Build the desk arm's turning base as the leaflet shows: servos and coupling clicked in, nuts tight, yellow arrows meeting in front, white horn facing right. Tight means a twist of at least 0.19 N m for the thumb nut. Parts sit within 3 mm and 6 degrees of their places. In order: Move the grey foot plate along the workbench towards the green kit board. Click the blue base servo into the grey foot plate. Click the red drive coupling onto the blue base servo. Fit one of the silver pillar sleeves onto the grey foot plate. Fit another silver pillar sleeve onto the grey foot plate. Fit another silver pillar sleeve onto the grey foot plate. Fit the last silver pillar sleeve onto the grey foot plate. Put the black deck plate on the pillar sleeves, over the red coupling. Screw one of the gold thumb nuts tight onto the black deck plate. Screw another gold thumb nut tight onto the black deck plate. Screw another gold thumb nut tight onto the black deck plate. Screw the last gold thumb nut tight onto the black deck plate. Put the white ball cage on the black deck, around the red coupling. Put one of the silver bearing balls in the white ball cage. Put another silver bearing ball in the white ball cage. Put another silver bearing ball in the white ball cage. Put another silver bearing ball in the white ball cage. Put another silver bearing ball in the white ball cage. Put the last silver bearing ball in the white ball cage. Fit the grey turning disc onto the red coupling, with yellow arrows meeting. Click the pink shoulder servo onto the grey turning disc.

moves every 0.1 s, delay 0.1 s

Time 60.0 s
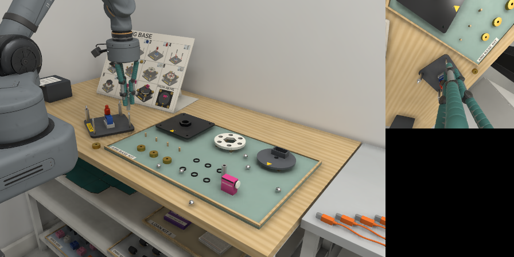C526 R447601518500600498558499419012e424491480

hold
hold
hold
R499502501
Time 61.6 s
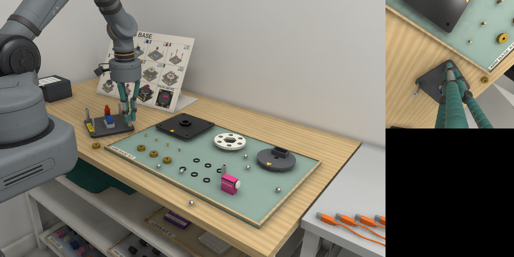C526 R447617520500600500559500419012e428499487

R500502500
hold
hold
R500501500500500500511
hold
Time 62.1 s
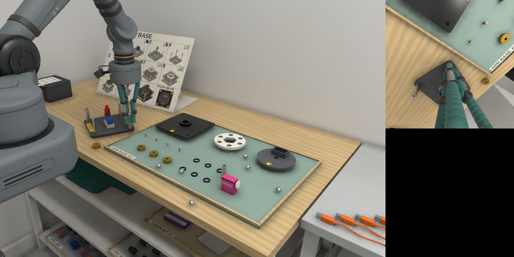C526 R447618519500600500559500419012e428500487

hold
hold
hold
hold
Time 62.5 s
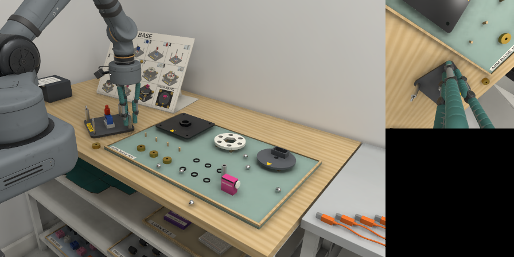C526 R447618519500600500559500419023e428500487

R500494500
R501483500
R501469500
R501456499
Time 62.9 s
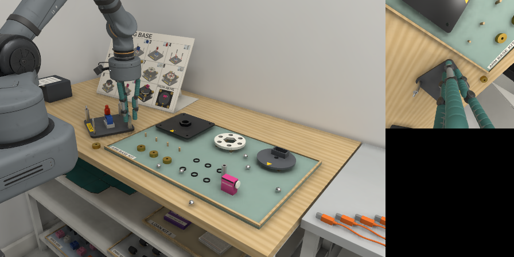C526 R447611519500600500559500419023e427495484

R509456491
R523467477e503483475
R534484466499500500504
R539497461
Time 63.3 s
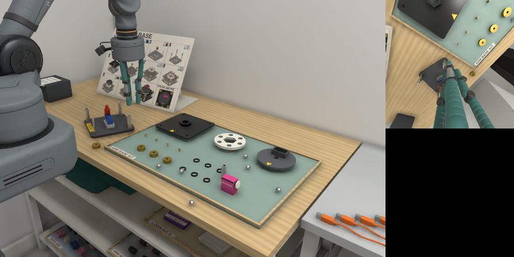C526 R455597511500600501559501419024e427487474

R540504460
R540506460
R539506459
R540506459
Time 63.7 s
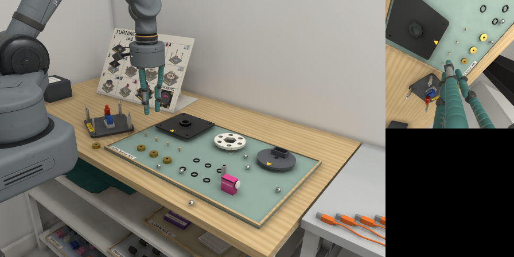C526 R472599494500600501559501419027e438486467

R540506460
R540506460
R539506460
R539506460
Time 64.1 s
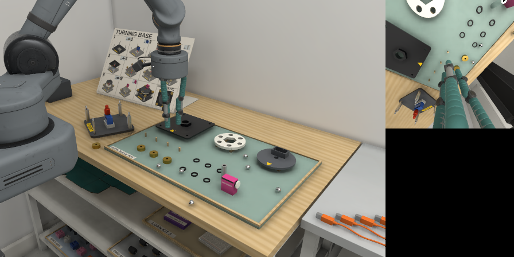C526 R489601477500600501559501419027e451487459

R540505460
R540505460
R539506460
R539506460e529512480
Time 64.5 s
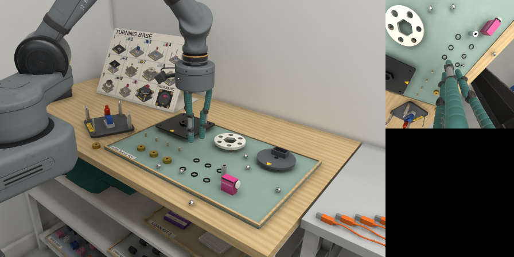C526 R506604460500600501559501419027e466490451

R536506463
R531507468
R525507475
R516507484
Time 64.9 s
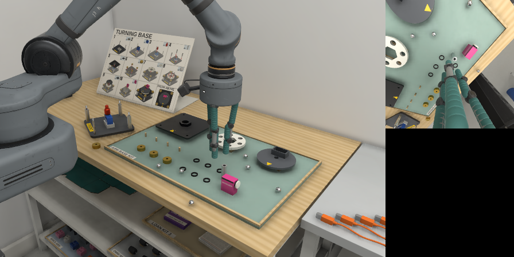C526 R520607446499600501559501419027e477494443

R508506492
hold
hold
hold
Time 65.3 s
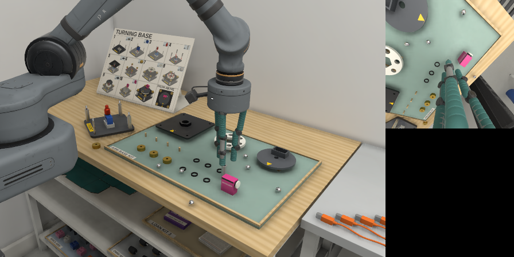C526 R522608444500600500559500419027e479496442

R500511501
R499523502
R499525501
R500518501
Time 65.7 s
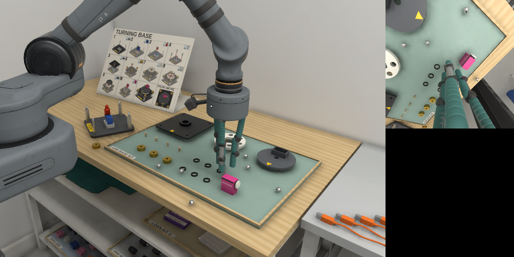C526 R522616444500600500559500419027e482500442

R500509500
R500503500
hold
R500500500500500500473
hold
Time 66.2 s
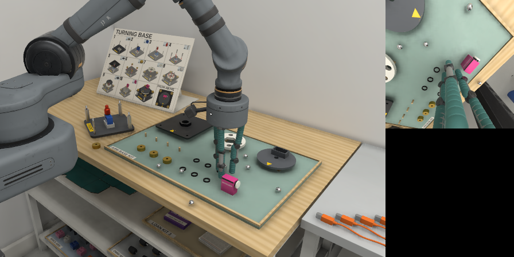C526 R522618444500600500559500419027e483501442

hold
hold
hold
hold
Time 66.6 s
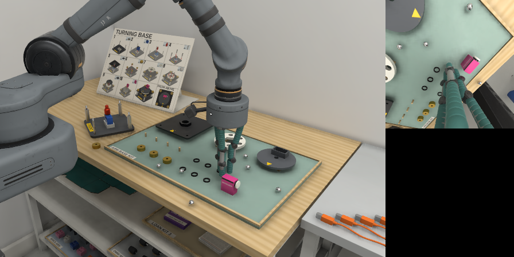C526 R522618444500600500559500419013e483501442

hold
hold
R500498500
R500489500
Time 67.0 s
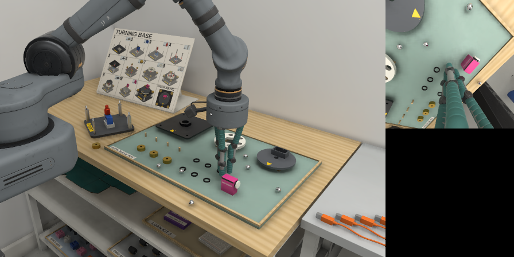C526 R522618444500600500559500419012e483501442

R499479501500499500500
R491470505500497500500
R481466512500495500500
R468474520499494501500
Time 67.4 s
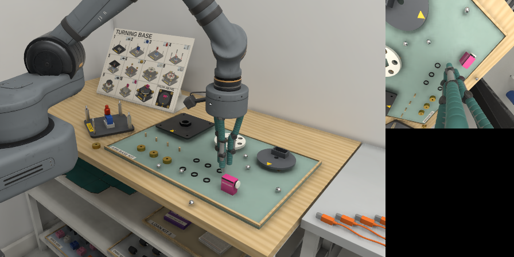C526 R520608445501600501561500421012e475493443

R458486526499494501500
R454495528499494501500
R454497528500494501500
R454497528500493501500
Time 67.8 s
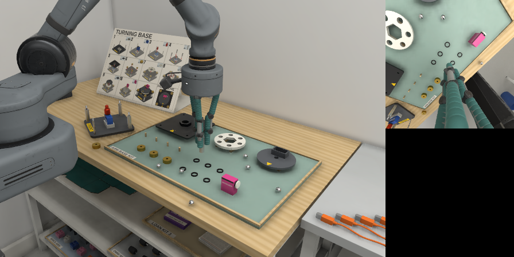C526 R502602456501600500568499427012e459487450

R454497528500494501500
R454497529500494501500
R453497529500494501500
R454498528500494501500
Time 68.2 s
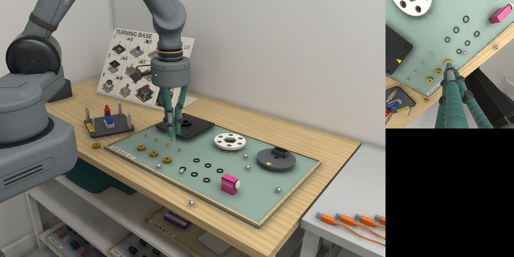C526 R482601468501600499575499434012e444483456

R454498529501494501500
R454497529501494501500
R454497528500494501500
R454497528500494500500e466500508
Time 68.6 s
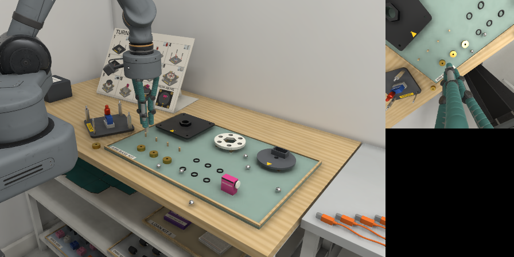C526 R462600481500600500580500440012e430481460

R454498528500494500500e467501508
R453498529501494501500e470501508
R454497529501493501500
R454498528500494501500
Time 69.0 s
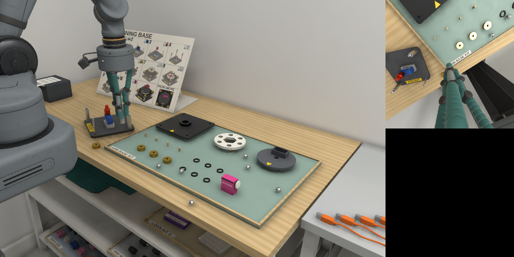C526 R442599493500600499585499448012e416481464

R455498528500494501500
R460501524501494501500
R468504520501494501500
R479506513501496501500
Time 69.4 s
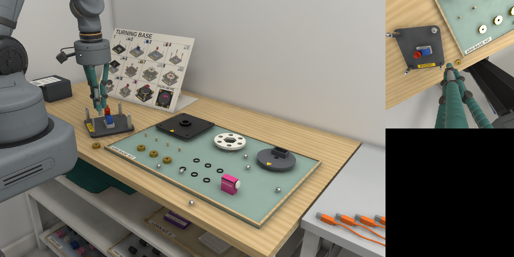C526 R424599503500600499590499456012e407483468

R488508507501497500500
R495505503
R499502501
hold
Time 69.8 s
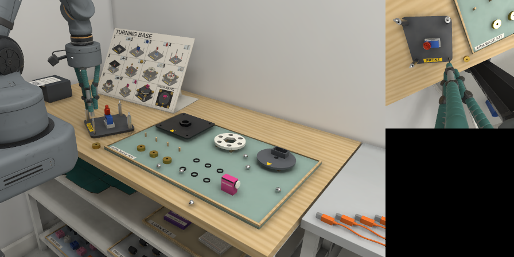C526 R420601507500600500591500459012e406484470

R501500500
hold
hold
R500502499
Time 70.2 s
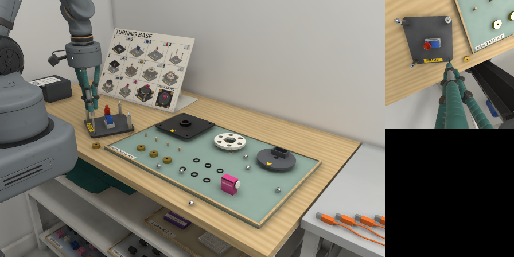C526 R420601506500600500591500459012e406484470

R501504498
R501504499500500501500
R500503499
R500504500
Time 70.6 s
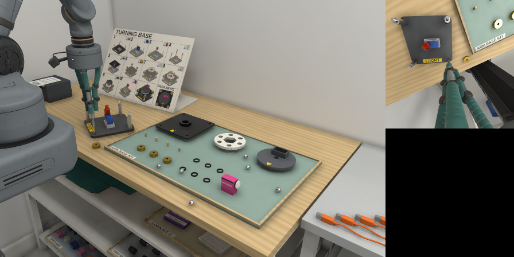C526 R420603506499600500591501459012e407485471

R500505500
R500510500
R500517500
R500524500
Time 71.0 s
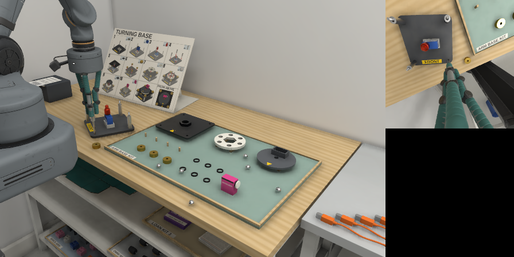C526 R420607506499600500591501459012e408487474

R500528500
R500523500
R500515499
R500507499
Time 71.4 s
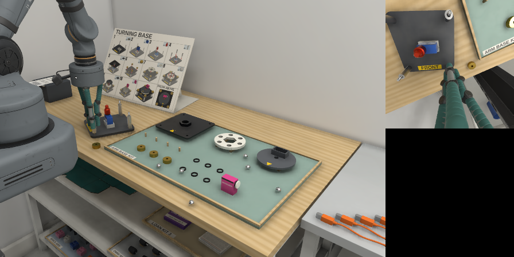C526 R420617506499600500591500459012e410492480

hold
hold
R499500500499500500511
hold
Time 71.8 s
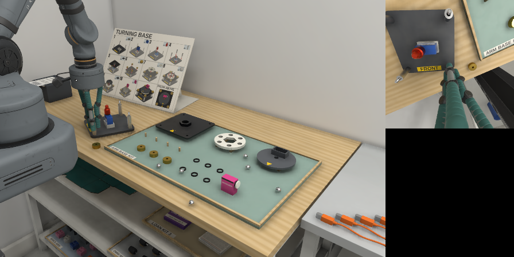C526 R420618506500600500591500459014e410493480

R500500500
hold
R501498500
R500490500
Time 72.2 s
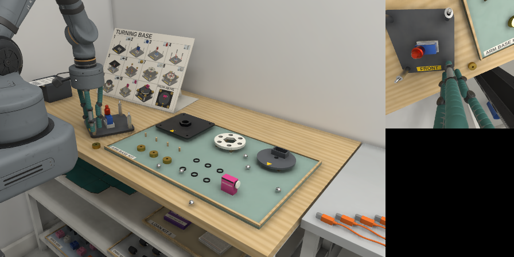C526 R420617506500600499591500459023e410492480

R500479500
R501465500500497500500
R505457501500493500500
R520464504500490500500
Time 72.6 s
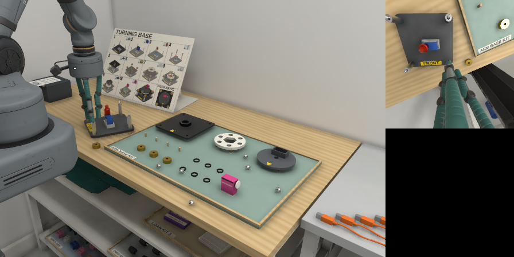C526 R421604506500600500593500464023e408485472

R538479507499488500525
R549495510499487500500
R552505511500487500500
R552509510500487500500e536513515
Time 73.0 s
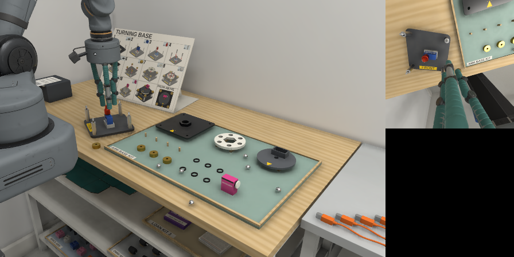C526 R439599510500600500598500482034e419485473

R552510509500487500500e536515514
R552510509500488500500
R552510510501488499500
R552510510501487499500
